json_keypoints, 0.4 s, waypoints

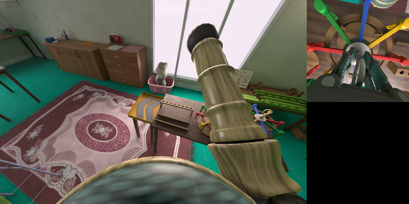R 564 -617 176, 1 -1 -100, 59 81 -1, 26. Base. Head -8 46. Camera 130 -12 870, 69 -9 -72, -14 -99 0
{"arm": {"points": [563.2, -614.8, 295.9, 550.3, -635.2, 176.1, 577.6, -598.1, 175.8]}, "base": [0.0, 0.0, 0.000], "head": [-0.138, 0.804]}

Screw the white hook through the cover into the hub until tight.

{"arm": {"points": [561.9, -612.4, 295.5, 539.6, -643.3, 175.5, 585.9, -582.7, 175.5]}, "head": [-0.135, 0.805]}
